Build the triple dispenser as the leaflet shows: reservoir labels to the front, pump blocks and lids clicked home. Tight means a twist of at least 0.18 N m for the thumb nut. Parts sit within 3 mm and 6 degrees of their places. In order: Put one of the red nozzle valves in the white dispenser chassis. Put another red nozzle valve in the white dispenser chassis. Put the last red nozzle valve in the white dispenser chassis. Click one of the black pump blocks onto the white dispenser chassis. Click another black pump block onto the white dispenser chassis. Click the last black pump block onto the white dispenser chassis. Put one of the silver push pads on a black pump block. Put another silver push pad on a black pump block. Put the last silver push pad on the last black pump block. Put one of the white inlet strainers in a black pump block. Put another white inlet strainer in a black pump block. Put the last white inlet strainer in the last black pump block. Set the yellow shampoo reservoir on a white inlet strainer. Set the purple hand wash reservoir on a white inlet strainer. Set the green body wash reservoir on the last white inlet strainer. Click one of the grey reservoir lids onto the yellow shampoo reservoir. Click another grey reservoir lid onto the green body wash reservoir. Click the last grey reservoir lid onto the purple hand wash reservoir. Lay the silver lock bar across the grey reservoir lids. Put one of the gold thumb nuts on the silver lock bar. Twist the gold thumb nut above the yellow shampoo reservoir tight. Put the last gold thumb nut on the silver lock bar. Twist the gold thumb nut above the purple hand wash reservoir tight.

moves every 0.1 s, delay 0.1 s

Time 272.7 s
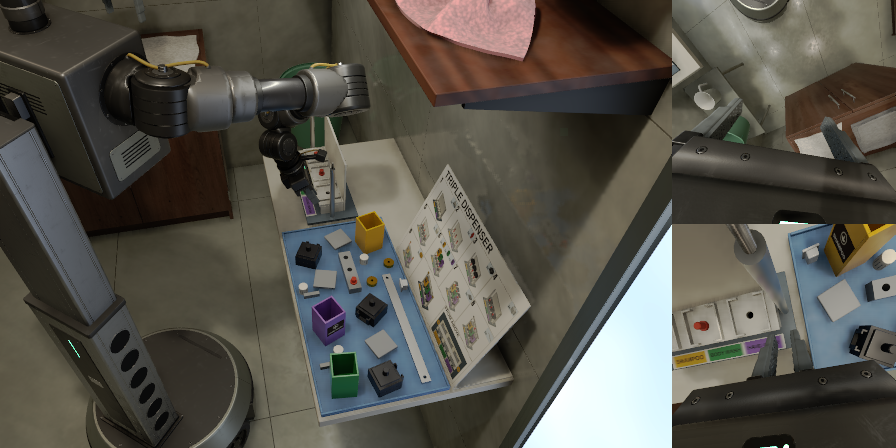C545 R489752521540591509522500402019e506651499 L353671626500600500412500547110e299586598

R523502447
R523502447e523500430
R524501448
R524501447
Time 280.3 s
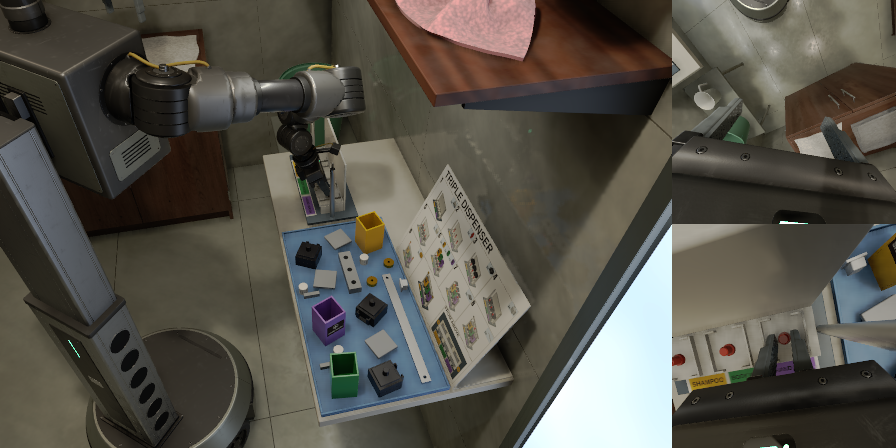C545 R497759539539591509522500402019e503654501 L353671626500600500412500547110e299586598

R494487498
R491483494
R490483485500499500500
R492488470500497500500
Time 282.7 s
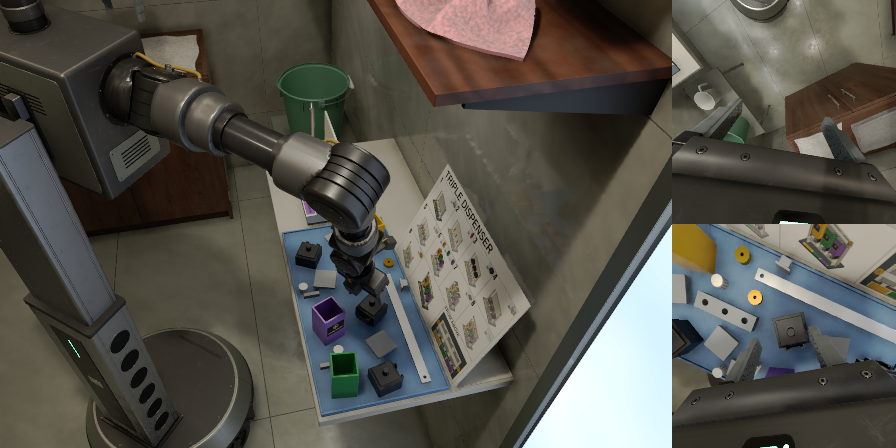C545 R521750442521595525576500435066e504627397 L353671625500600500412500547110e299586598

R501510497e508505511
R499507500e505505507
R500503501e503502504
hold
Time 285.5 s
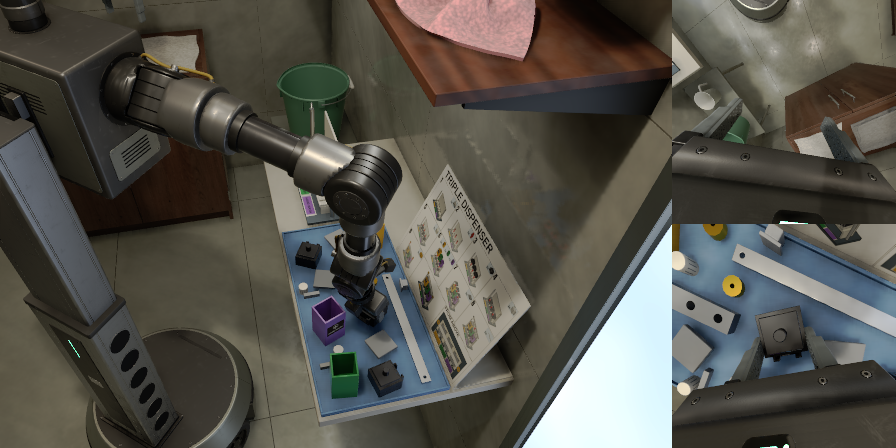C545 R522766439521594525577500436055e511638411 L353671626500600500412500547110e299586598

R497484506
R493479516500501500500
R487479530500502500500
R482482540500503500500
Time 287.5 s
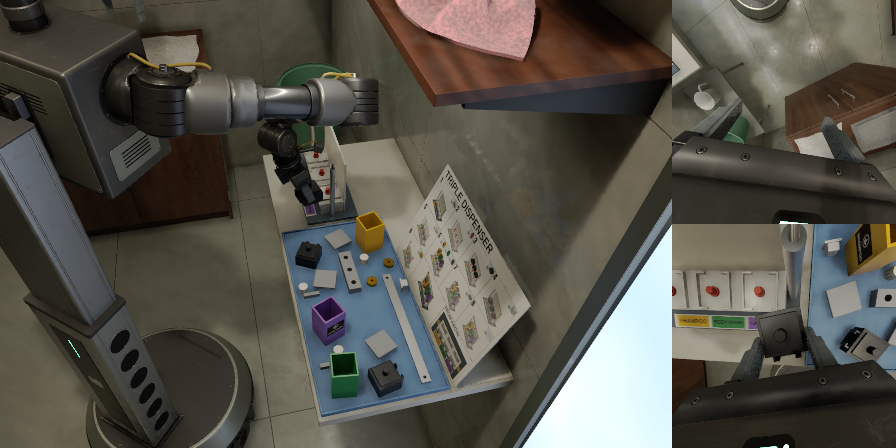C545 R481746526529595515544500410055e511652489 L353671626500600500412500547110e299586598

R484495552500508500500
R486496553500508500500
R491497553500508500500
R497497555500508500500
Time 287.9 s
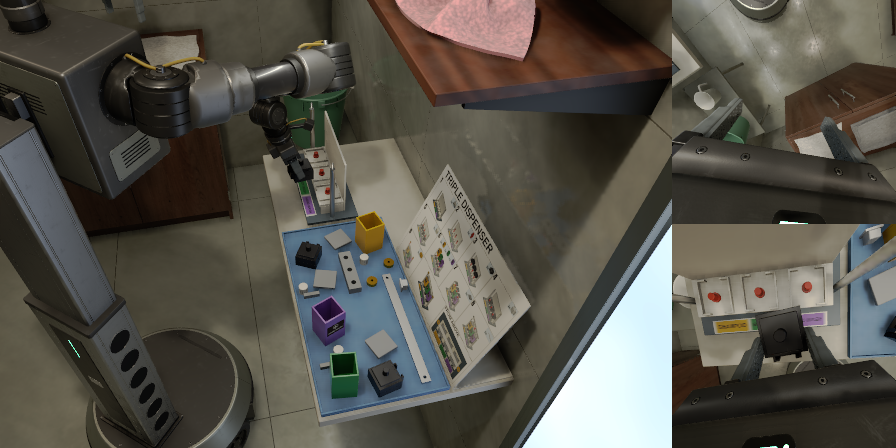C545 R475744548531595510533500406055e498645512 L352671626500600500412500547110e299586598

R505498554501507500500
R512500552501505500500
R518503545501504500500
R522506537
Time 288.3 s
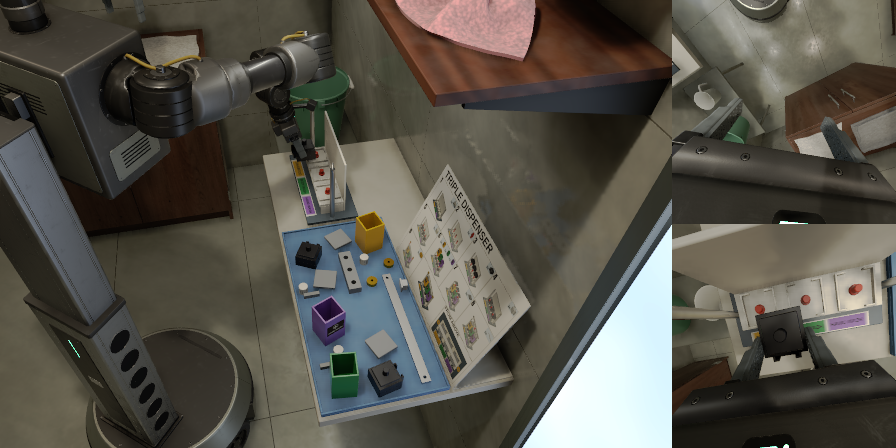C545 R478744570531595507524500403055e487646523 L352671626500600500412500547110e299586598

R520510526502501499500
R515515515504501497500
R508517506506500496500
R503515501506500496500
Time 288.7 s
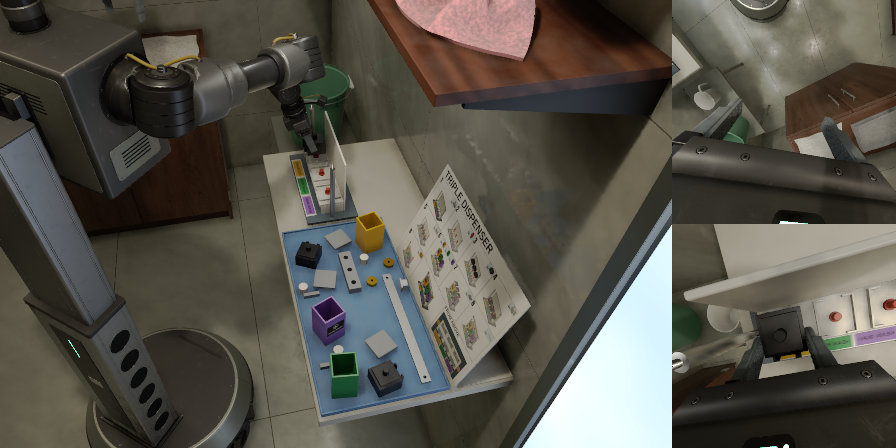C545 R485749580533594509521502402055e481649527 L353671626500600500412500547110e299586598

R502509499505500497500
R500505498
hold
R500500500
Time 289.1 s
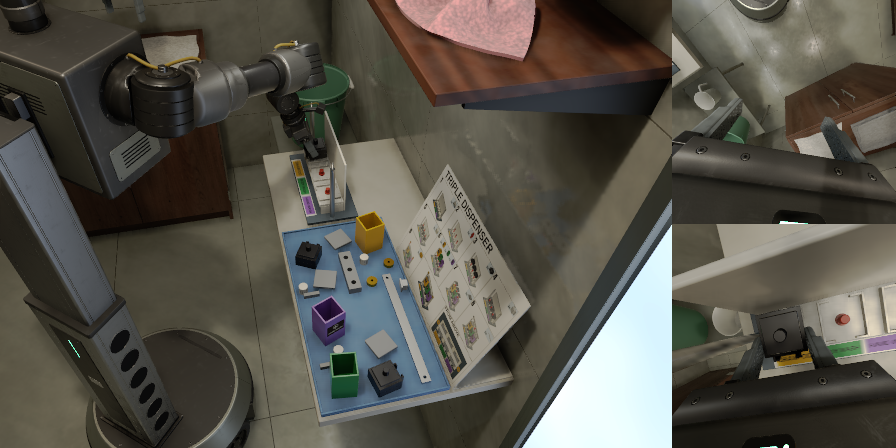C545 R485753580537592515522507403055e482653525 L353671626500600500412500547110e299586598

hold
R499501499
R498503497500499500500
R499505497498499501500
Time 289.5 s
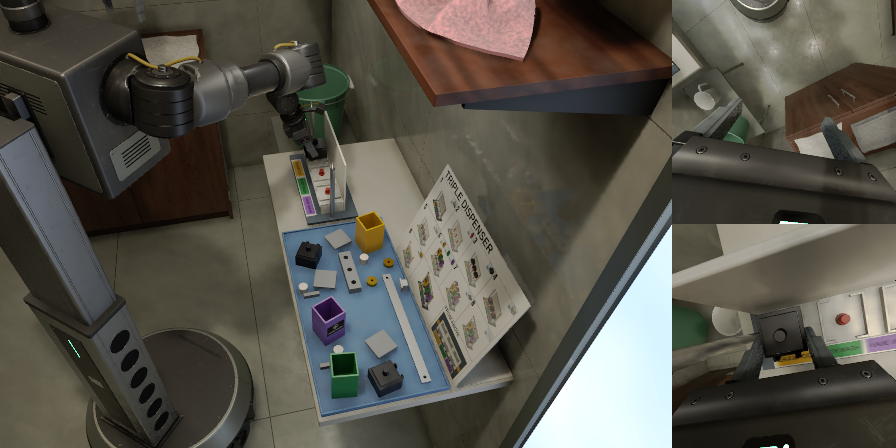C545 R485753580536592515522507403055e482653525 L353671626500600500412500547110e299586598

R500505499493500504500
R500506501492500505500
R500510501
R500510501
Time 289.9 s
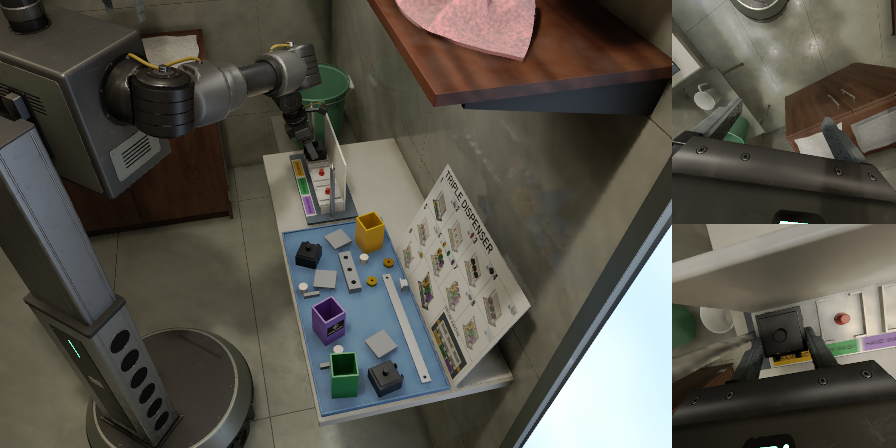C545 R485755580532594507522500403055e479654527 L353671626500600500412500547110e299586598

R500512500
R500510500 L502501501
R500504500
R499502500
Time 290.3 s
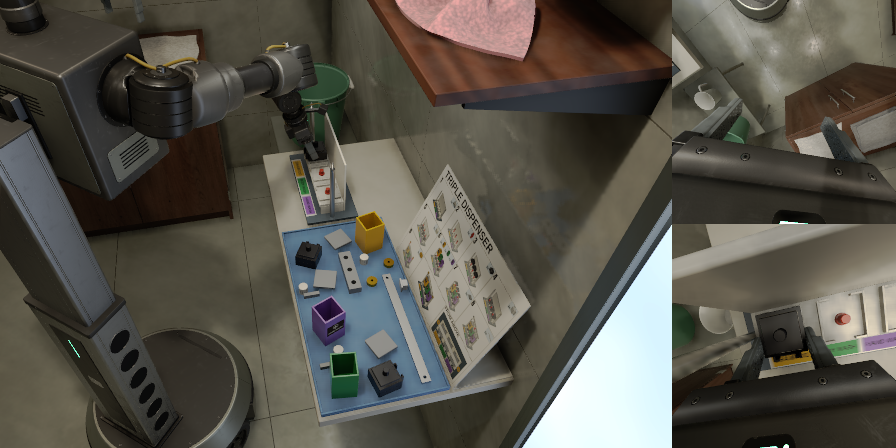C545 R485755580533594508522500402055e477655528 L352670625500600500412500547110e299586598

hold
hold
hold
hold
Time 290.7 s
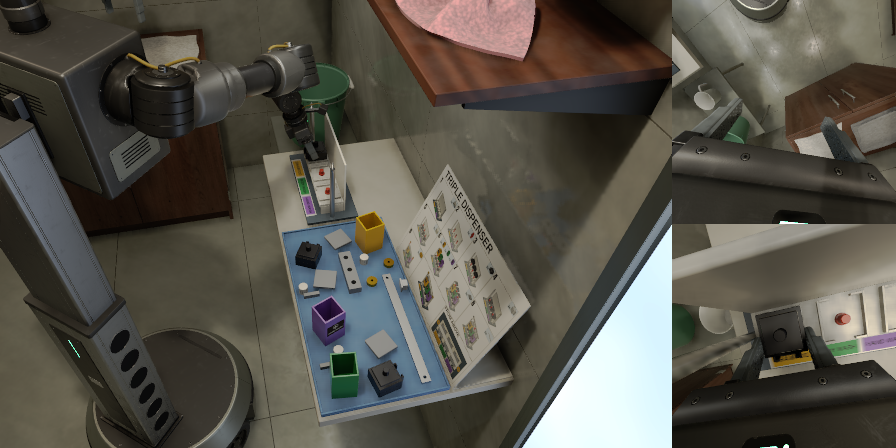C545 R485755580533594508522500402055e478655527 L352671625500600500412500547110e299586598

R500500500500500500500
hold
hold
hold
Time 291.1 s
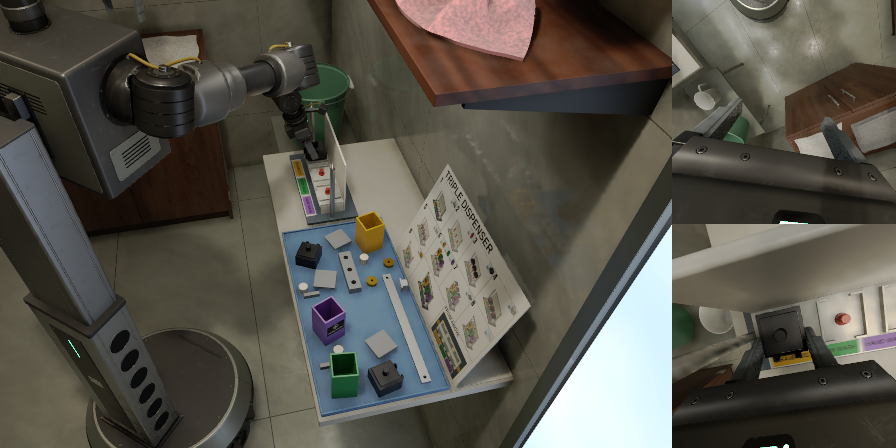C545 R485755580533594508522500402055e478654527 L353671626500600500412500547110e299586598

R500500500500500500510
R500501501500500501507
R499501501
hold
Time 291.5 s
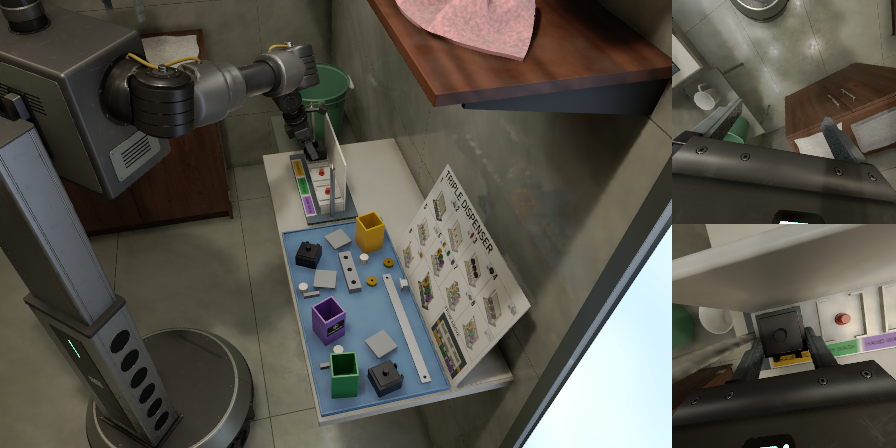C545 R485755580532594508522500402061e478655527 L352671625500600500412500547110e299586598

R499499499
R498493499
R495486498
R492480496
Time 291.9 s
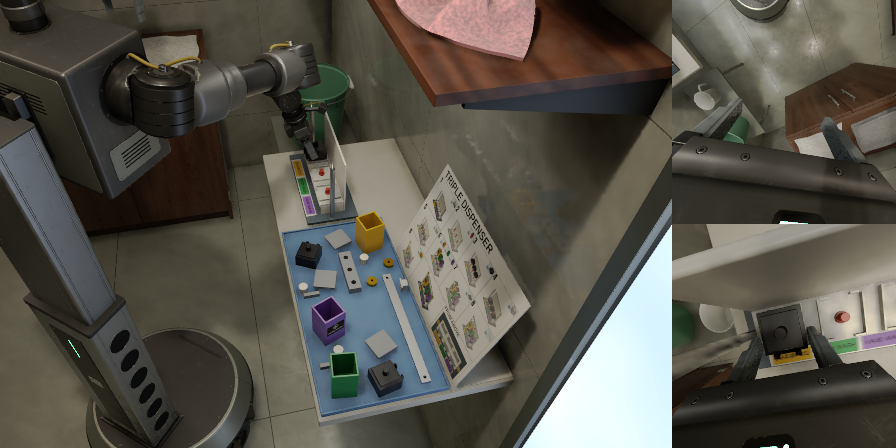C545 R485755580532594507522500403062e479654527 L353671626500600500412500547110e299586598

R489479488500503500500
R487485475499510501500
R486492463499517501500e511492494
R489498455500525501500e508489497
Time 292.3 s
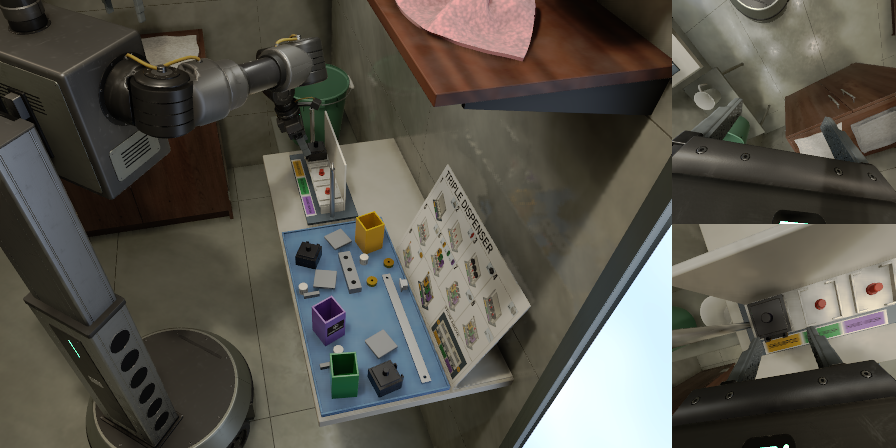C545 R480747575532595506516500401062e483650526 L352671626500600500412500547110e299586598

R493500451500532501500e508487497
R497502450499535501500e510490494
R501502451499535502500e514493490
R504502451500536502500e518494486
